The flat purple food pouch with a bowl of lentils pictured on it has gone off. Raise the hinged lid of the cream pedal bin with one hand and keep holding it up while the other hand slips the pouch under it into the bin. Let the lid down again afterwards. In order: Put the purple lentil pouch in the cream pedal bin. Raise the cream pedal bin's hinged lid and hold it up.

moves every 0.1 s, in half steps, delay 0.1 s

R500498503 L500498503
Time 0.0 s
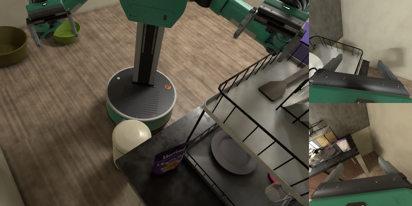C552 R435620396543544421410516460110e382669485 L571577356441543432424500565110e650622436

L504496507500500497500
L512490514500498494495
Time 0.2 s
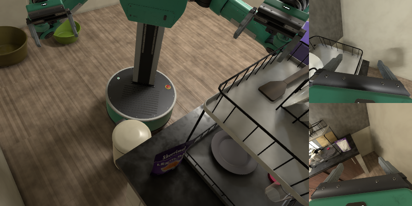C552 R435620396543544421410516460110e382669485 L571577356441543432424500565110e650622436

L525478529501494490500
L536468543502490483495
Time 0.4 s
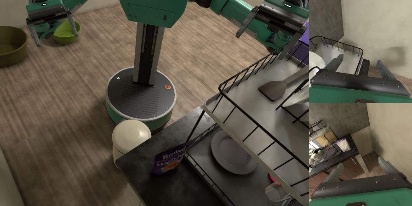C552 R435620396543545421410516460110e381669485 L573576357443545431424502564105e651621437

L544456550504486476500
L544450550506482470494
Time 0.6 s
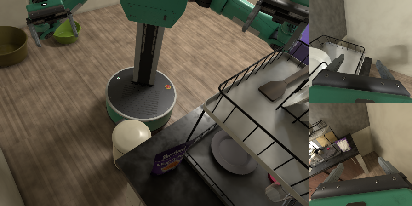C552 R435619396543544421410516460110e382669485 L577573362449549429421507561100e652617438

L532446539509482470500
L518448525512482470494
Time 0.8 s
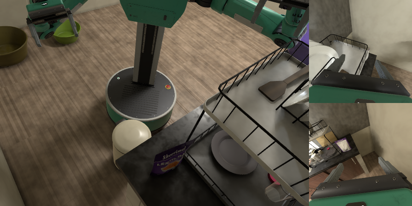C552 R435619396543544421410516460110e382669485 L582567367460556427418514556094e653611438

L499452507513480471500e454416462
L479454493516480471493e450404466
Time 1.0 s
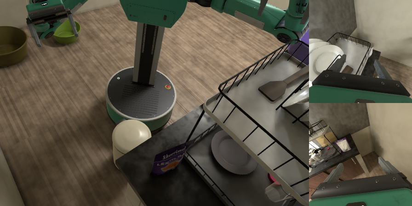C552 R435619396543544421410516460110e381669485 L583561368474565428416522550088e647599433

L457460476516480474500e441392472
L438470458516480477494e430388475
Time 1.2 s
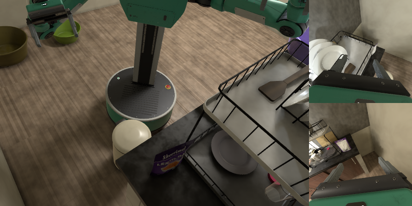C552 R435619396543545421410516460110e382669485 L580557367483570430416526547081e645593431

L427482447518480481500e422394478
L421494438517484485495e416404481
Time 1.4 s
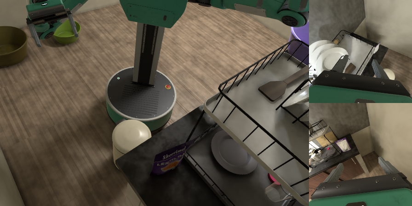C552 R435619396543544421410516460110e381669485 L573555362494575434415531542075e638582429

L419508437515488490500e415418485
L422518437514490494495e410440478
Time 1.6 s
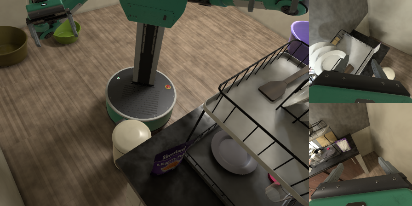C552 R434620396543544421410516460110e381669485 L563555353504580440414533539070e624567426

L425526437513490495500
L423538435513492498495
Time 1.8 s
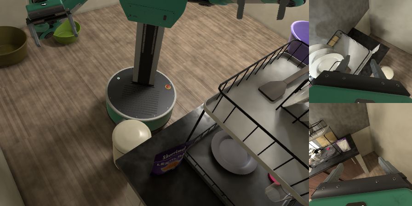C552 R434619396543544421410516460110e382669485 L555557347508583445413532537065e614562423

L425550437513494498500
L426556438511496500500
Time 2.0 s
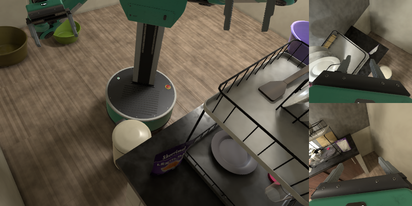C552 R434620396543544421410516460110e382669486 L549561341509585448412531536060e609562421

L431562442511498503500
L436570445511498503500
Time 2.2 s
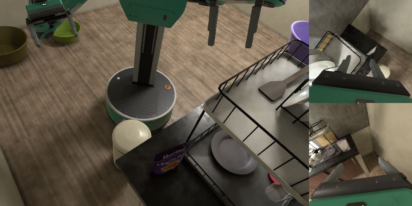C552 R434620396543544421410516460110e382669486 L541566335511587452412530536060e599563418

L442580450510500504500
L447588455509500505500
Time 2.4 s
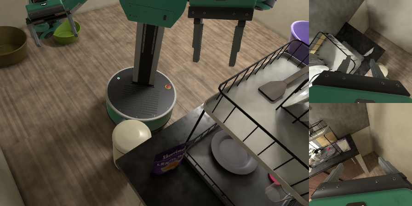C552 R434620396543544421410516460110e381669486 L535574329511589456411528536060e590565415

L455594460509502505500
L461596466509502505500
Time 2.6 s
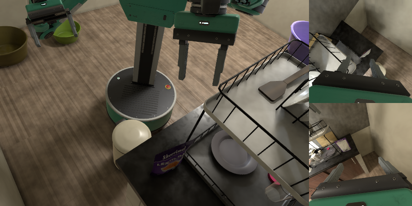C552 R434620396543544421410516460110e381669486 L529583325509591460411525537060e583569412

L468600472506504506500
L477602478506504506500
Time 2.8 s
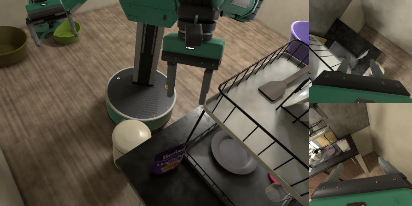C552 R434620396543544421410516460110e381669486 L524596320507593463411522539060e577577409

L485604483506504506500
L490602490504504507500
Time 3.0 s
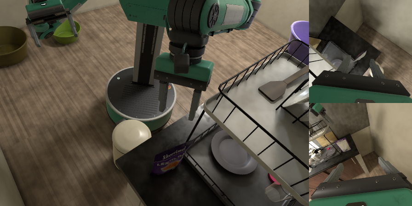C552 R434620396543544421410516460110e381669486 L522608318504594465411520541060e577582407

L496592496503506506500
L500576500503506506500
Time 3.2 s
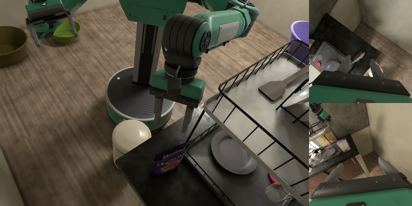C552 R434620396543544421410516460110e381669486 L521618317502594466411517543060e579588406

L503554503
L503534503
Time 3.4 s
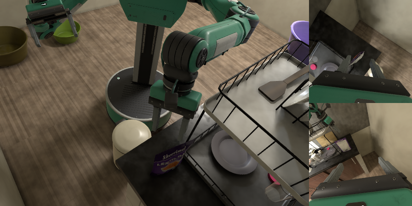C552 R434620396543544421410516460110e381669486 L521623317500594467412516545060e580590406

L503516503501500501500
L503504503
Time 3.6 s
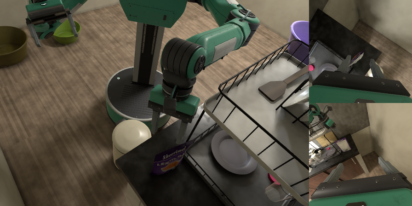C552 R434620396543544421410516460110e381669486 L521626317500594467412515545060e582593405

hold
L503498503
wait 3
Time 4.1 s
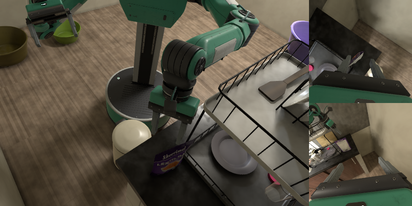C552 R434620396543544421410516460110e381669486 L521627317499595468412515545060e582593405

L504496504
hold
L504496504
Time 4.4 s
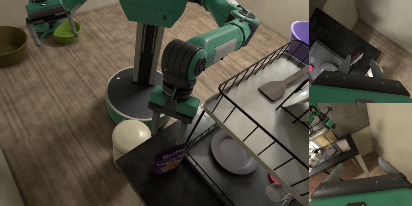C552 R434620396543544421410516460110e381669486 L522627317500595468412515545060e582593405

hold
hold
L506510500499500499500
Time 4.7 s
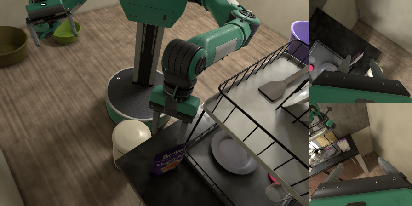C552 R434620396543544421410516460110e381669486 L522626317499595468412515545060e582593405

L511524497
L518548495499498499500
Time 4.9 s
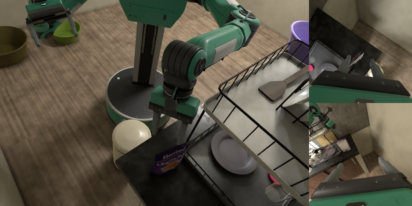C552 R434620396543544421410516460110e381669486 L522628317500594467412516545060e582593405

L521564495499496499500
L518568498500498497500
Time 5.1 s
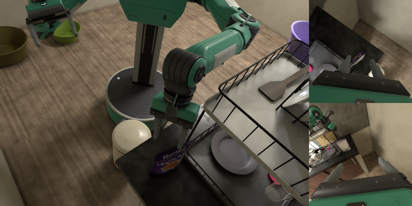C552 R434620396543544421410516460110e381669486 L524634316501594467412516544060e584596405

L516560501
L511550505499500499500
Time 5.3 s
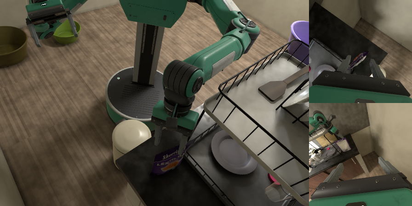C552 R434620396543544421410516460110e381669486 L526641316502594467411517543060e585599405

L509540505
L509528505
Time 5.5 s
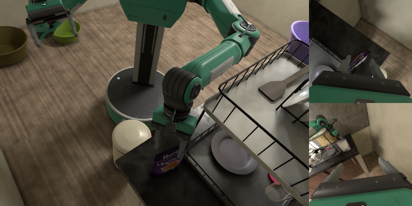C552 R434620396543544421410516460110e381669486 L527647316503594466412518543060e588603405

L504516504
L503506503
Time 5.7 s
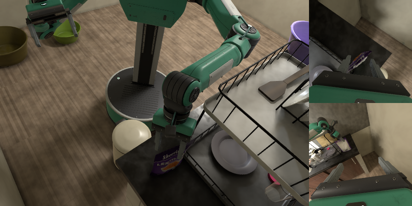C552 R434620396543544421410516460110e381669486 L527649316503594466411518543060e589604405

hold
L503500503500500500460
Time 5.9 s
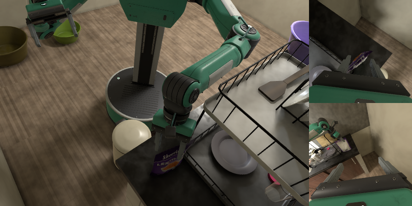C552 R434620396543544421410516460110e381669486 L527650316503594466411518543060e589605405

L502498504500500500460
L502498504500500500460
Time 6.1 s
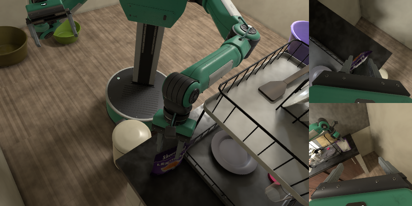C552 R434620396543544421410516460110e381669486 L527650316503594466411518543037e589605405

L501498501500500500473
hold
